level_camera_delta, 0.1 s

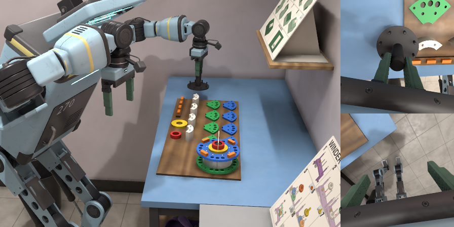R -147 527 1210, 0 100 0, -42 0 -91, 110. L 136 704 1988, -1 100 0, -38 0 -93, 25. Base. Camera 841, 0 42 91, 100 0 0

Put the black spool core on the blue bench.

R500500500 L510528555501500500492 B500500500
